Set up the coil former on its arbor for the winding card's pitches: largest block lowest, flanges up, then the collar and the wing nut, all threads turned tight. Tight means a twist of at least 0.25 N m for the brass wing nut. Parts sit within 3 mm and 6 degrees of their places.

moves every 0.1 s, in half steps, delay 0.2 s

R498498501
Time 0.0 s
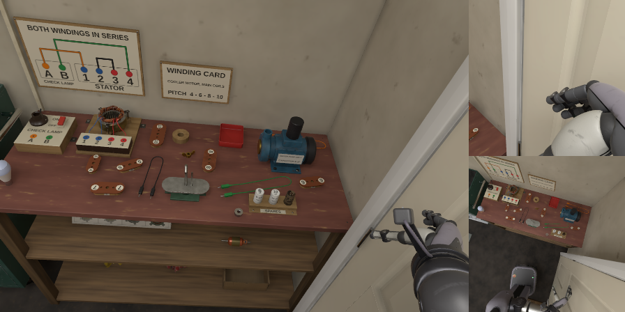C545 R577601318485570570594488532080t513490603i518589604m503590605r489590602e586641257

hold
Ri501500500r500491501
Rm501500500r500464495
R496500499i502500500m502500500r502446473
Rr502455456
Rr502478459
Rr501496477
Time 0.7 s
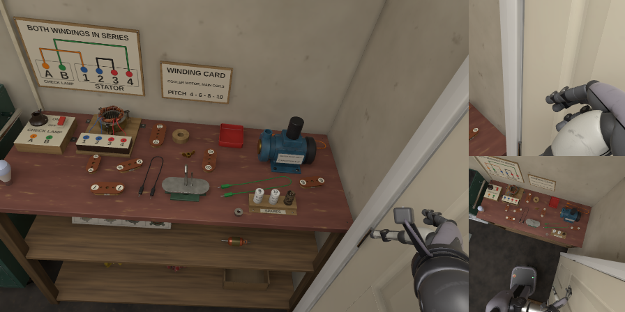C545 R577601318485570570594488532080t513490603i519589604m504590605r489568602e586641257

hold
Rr500500497
B502501502
B508503507
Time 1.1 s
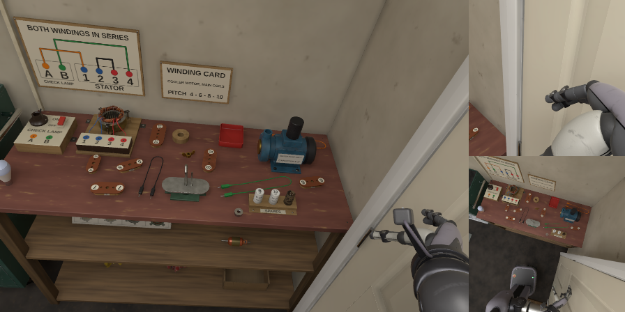C545 R577601318485570570594488532080t513489603i520589604m505590605r492534557e586641257

B516505514
B525508522
B533511529
B540514535
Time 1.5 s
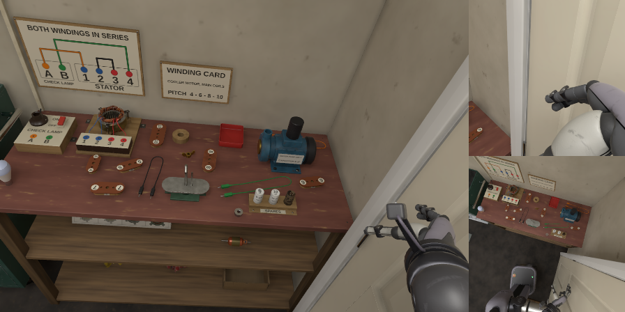C545 R574601322483570570593488534080t513489603i520589604m505590605r491534556e584641262

B546516541
B552519546
B556521550
B560523554
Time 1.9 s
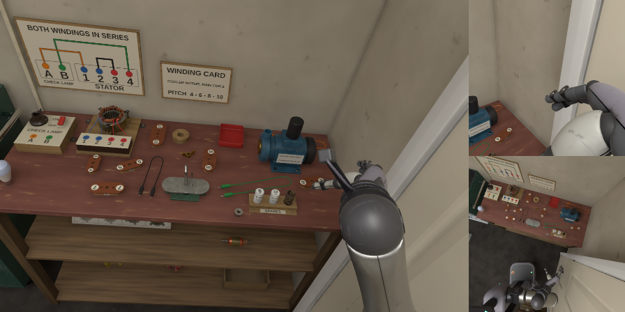C545 R554601346477570567589488543080t513489603i520589604m505590605r491534556e571641287

B564524558
B566525560
B567525560
B567525560
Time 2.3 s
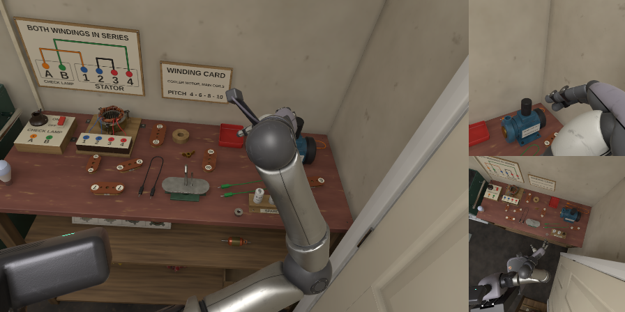C545 R519601378466570563582488557080t513489603i520589604m505590605r491534556e545641323

B567525560
B565525559
B562523556
B558521552
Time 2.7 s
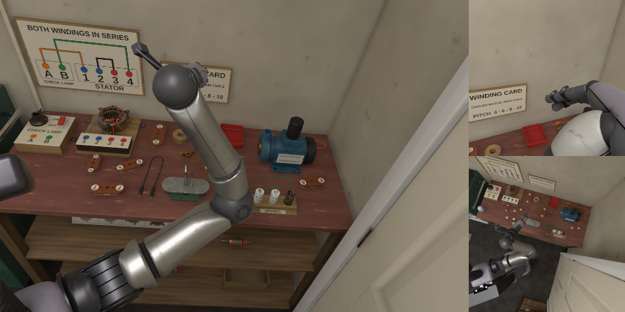C545 R474601408456570556570488570080t513489603i520589604m505590605r491534556e509641358

B553519548
B548518543
B542515538
B536512532
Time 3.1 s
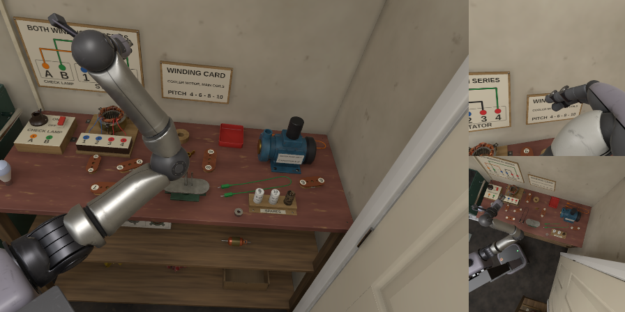C545 R430601427448570548558488580080t513489603i520589604m505590605r491534556e473641383

B528510525
B520507518
B512504510
hold
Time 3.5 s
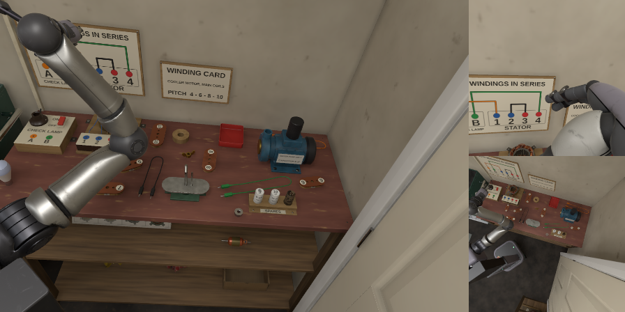C545 R401601435443570543550488586080t513489603i520589604m505590605r491534556e449641395

hold
hold
hold
hold
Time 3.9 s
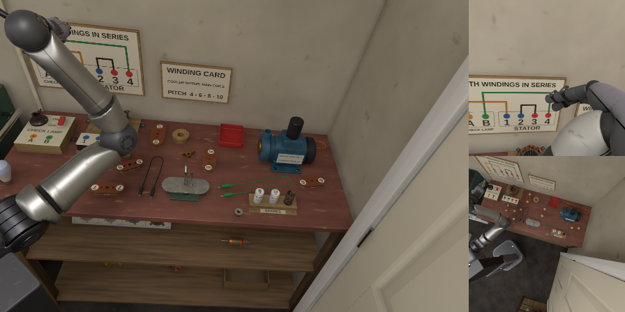C545 R397601436442570542549488587080t513489603i520589604m505590605r491534556e444641397

hold
hold
hold
R508506515500502500500t500505501i500492501m500495500
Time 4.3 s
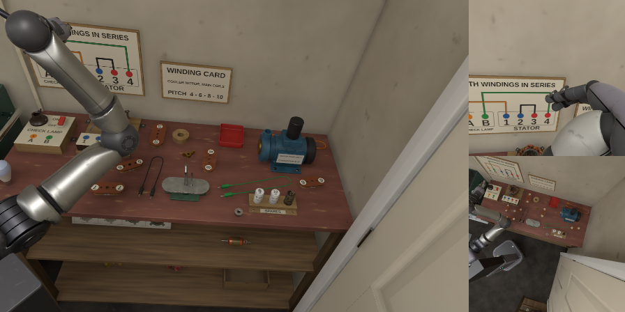C545 R397601436442570542548488587080t513489603i520589604m505590605r491534556e444641397

R520516533500504500500
R536534556499508502500t500504501m500495500
R550552574501514504500t500506500i500497500m500495500
R559576585501522504500t500505500m500495500
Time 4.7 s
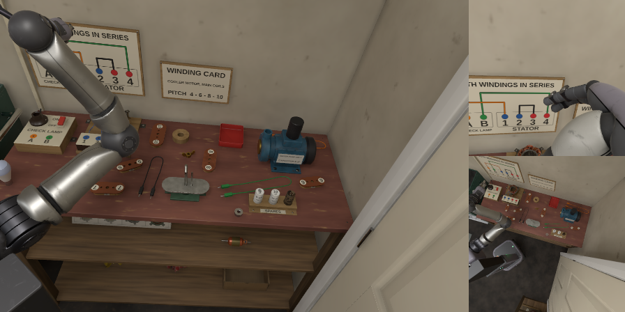C545 R398602438443570542549488586079t513493604i520583605m505586605r491534556e444643398

R566594589502528507500t500511502i500495501m500495501r500500499
R568612584502534509500t500501500i501500500m500498500r501500500e481626509
R566622577503538511500i500501500r501500500e483632495
R566632569505542512500r500500501e487634480
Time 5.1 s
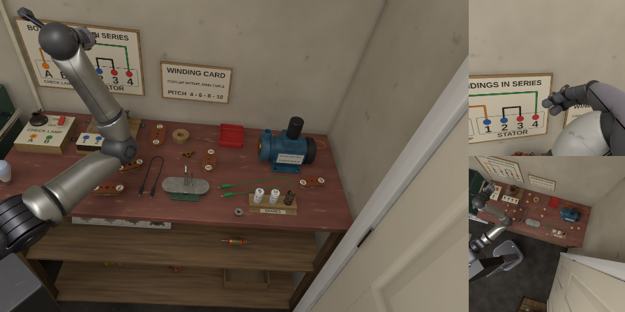C545 R406611449444569547556489582069t513498604i520580605m505581605r491534556e440657403

R568636561507544512500
R561638557507546512500
R558640554506546510500
R555642549502546507500
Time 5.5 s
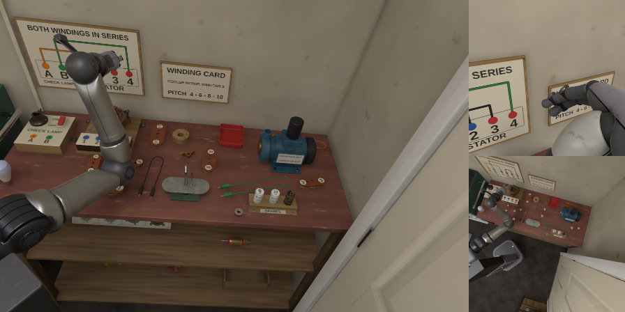C545 R418633464452563561574493567068t513499605i520580606m505580605r492534556e437679401

R553642546497546503500
R553642542493546502500
R553642540489546501500
R552646538487544501500e480546467
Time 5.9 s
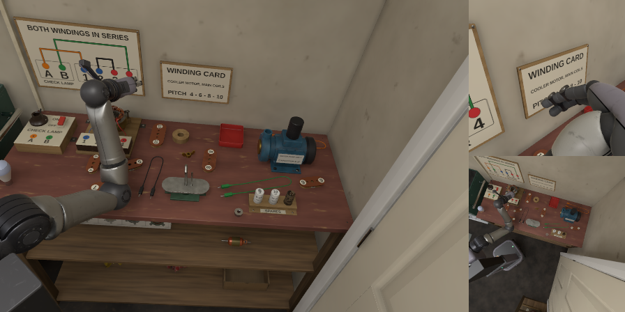C545 R427653472464560571588495548068t513499604i520580606m505580605r492534556e434697394

R553646534485542500500e479540473
R552648529487538501500
R551646525489534501500
R546638521492530500500
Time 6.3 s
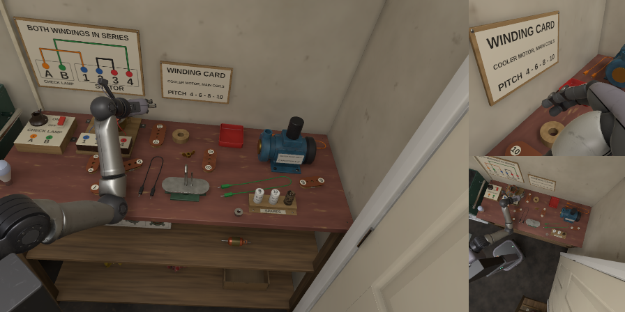C545 R438680480484565574598499522068t513499604i520580606m505580605r492534556e431705388

R541624518494524500500
R529598516496518499500
R518572516
R507542510500506500500
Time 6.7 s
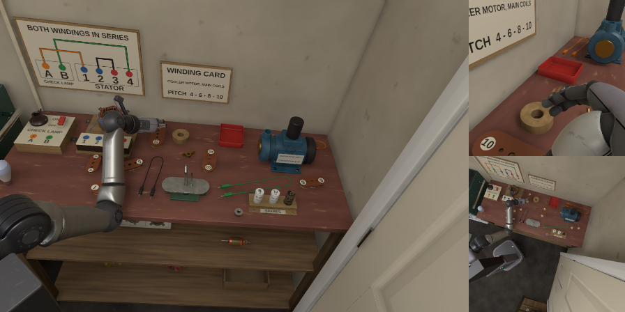C545 R446704484497569572600500504068t513499604i520580606m505580605r492534556e428710384

R503520505
hold
hold
R498498499
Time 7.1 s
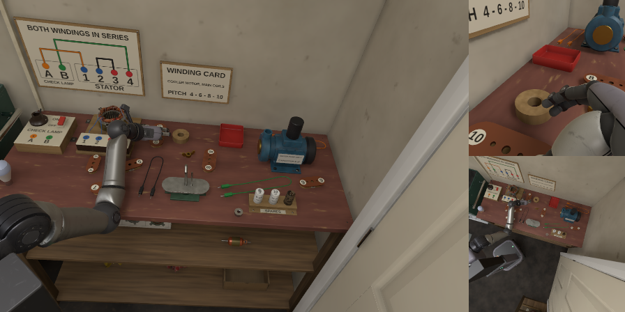C545 R449713487501569572600500499068t513499604i520580606m505580605r492534556e427711384

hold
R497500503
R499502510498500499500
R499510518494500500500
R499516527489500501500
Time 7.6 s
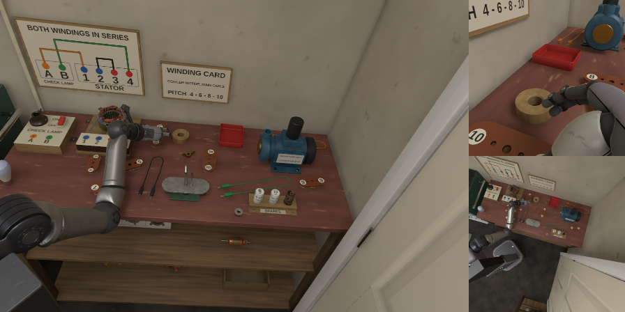C545 R449714487501569572600500499068t513499604i520580606m505580605r492534556e426711384

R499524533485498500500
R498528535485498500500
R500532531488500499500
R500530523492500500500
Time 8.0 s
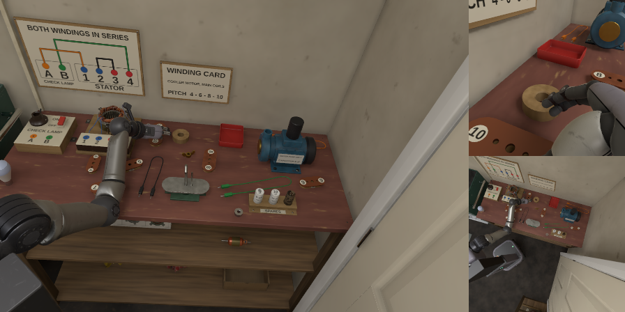C545 R449717491500574568600500499068t513499604i520580606m505580605r492534556e426708388

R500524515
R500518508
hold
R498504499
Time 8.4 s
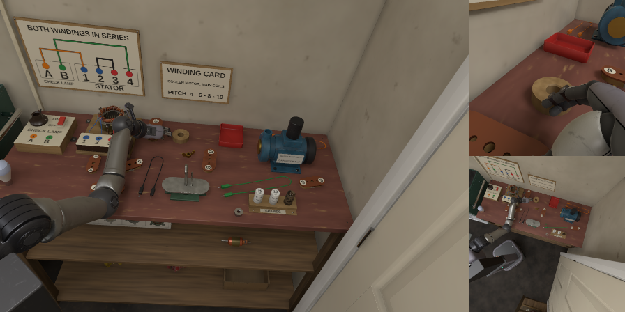C545 R449722495500577564600500499068t513499604i520580606m505580605r492534556e424704392

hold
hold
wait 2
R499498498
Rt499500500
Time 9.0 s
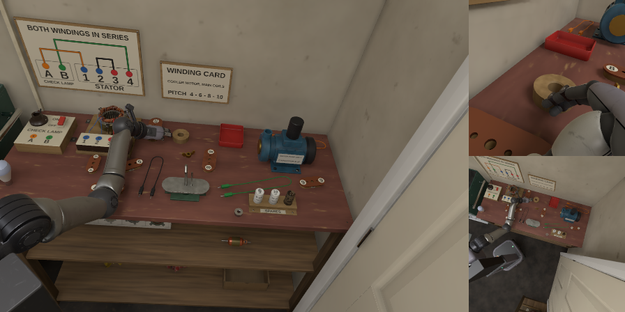C545 R449723496500577564600500499068t513499604i520580606m505580605r492534556e424704393

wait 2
R497488495
R498478493
R498470493
R498466491
R499464475
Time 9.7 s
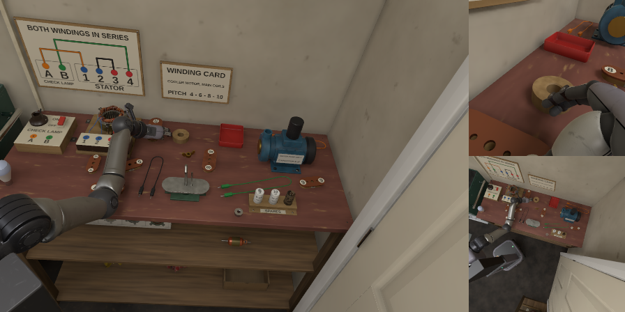C545 R449721495500577564600500500069t512499604i520580606m505580605r492534556e424705392

R499462458
R499466452
R499472458
R499482473
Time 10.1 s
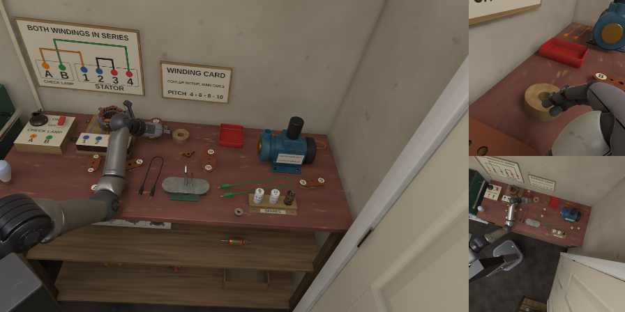C545 R449716492500577564600500500069t512499604i520580606m505580605r492534556e425706391

hold
hold
hold
hold
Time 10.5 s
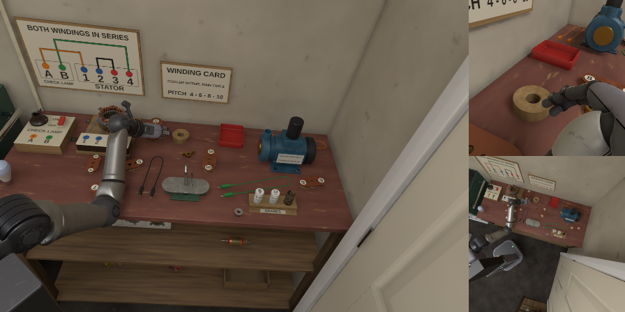C545 R449713487500577564600500499069t512499604i520580606m505580605r492534556e426708388

R489500503
R481502507
R474506518
R471512527
R479518538500502500500
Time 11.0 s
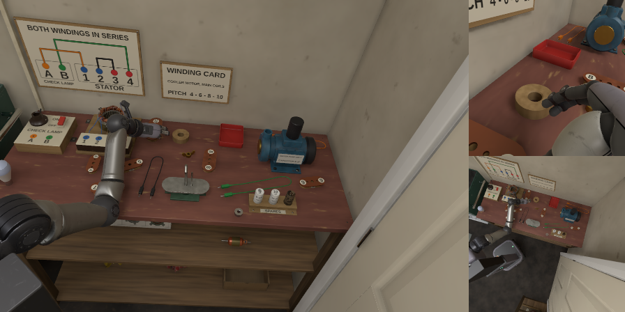C545 R448713487500577564600500499069t512499604i520580606m505580605r492534556e425708388

R485522546
R492524550
R494524550e466472538
R497526549e458472538
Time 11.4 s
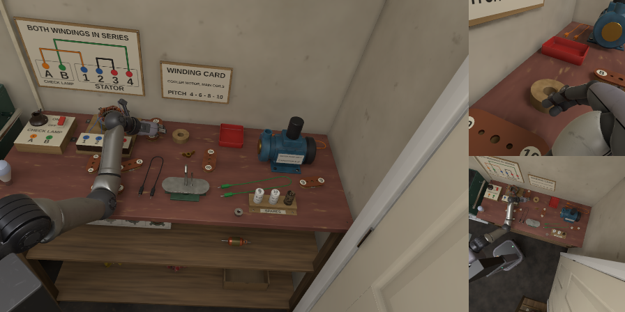C545 R444717494501577564600500499069t512499604i520580606m505580605r492534556e422705392

R496528545e454470539
R496528536e462472531
R497528526e473478523
R498522516e481486515
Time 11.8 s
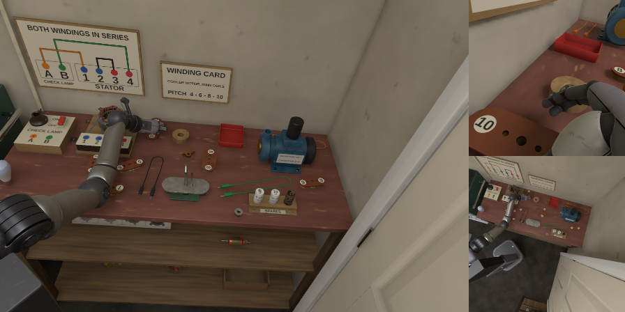C545 R444721502501577564600500498068t512499604i520580606m505580605r492534556e417701398

R498514508e485492508
R499508502
hold
hold
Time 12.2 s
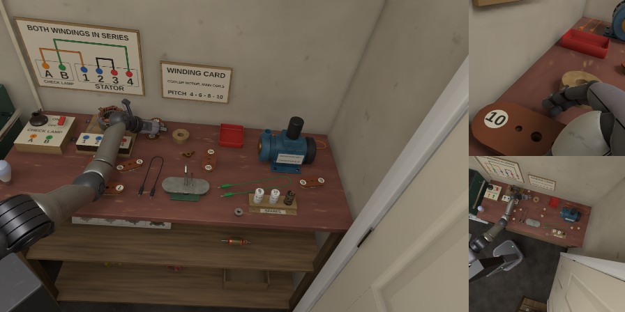C545 R443725505501577564600500499068t512499604i520580606m505580605r492534556e413698401

Rr500500499
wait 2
R496500499502502501500t500508500i500493500m500492500
R494500498t500512500i500489500m500488500
R492500498t500512500i500489500m500488500e489502501
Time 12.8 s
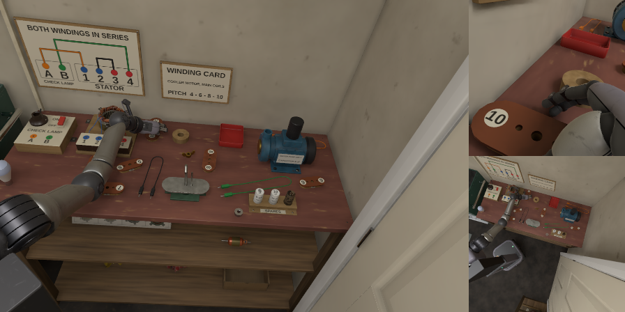C545 R444725505501577564600500499068t512499604i520580606m505580605r491534555e412698402

Rt500498500i500490500m500489500
Rt500501500i500501500m501500500
Rt501509500i500498500m500498499
Rt502521498i499496499m500496498r500500498
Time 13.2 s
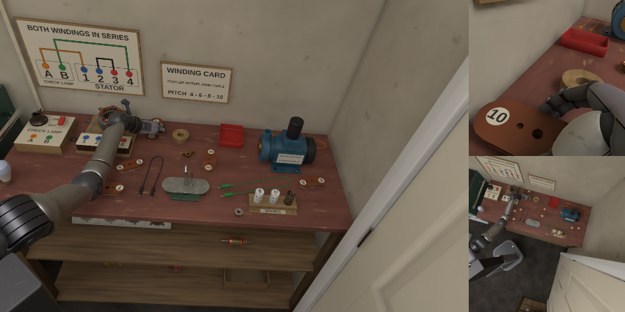C545 R443725505501577564600500498052t512504605i520569606m505568606r491534555e411698402

R499496498t502525497i499491499m500491498
R500480494502502501500t501522497i499490499e491502502
R504460487502508501500t501523497i499487499m500488498r500500498e481502501
R514436465504520499500r500500498e473512494
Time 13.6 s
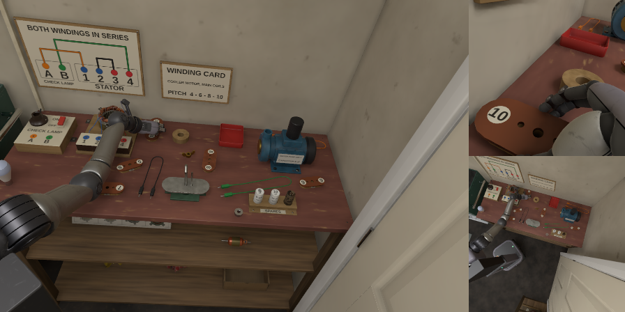C545 R443725505501577564600500498049t513508605i520571605m505569605r491534554e411698402

R528424439507532498500r500500498
R540422411513546497500r500500498
R549426393518558495500
R552430384523568492500r500500498
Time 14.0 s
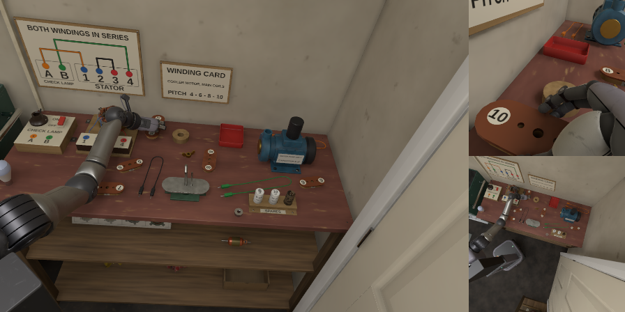C545 R446716499509575566599500487048t513508605i520570605m505568606r491534551e407700401

R552434382526574489500i499493499m501488496r500501498
R550434383522578488500
R551436386515580490500
R551434388505582497500r500501498e489474524
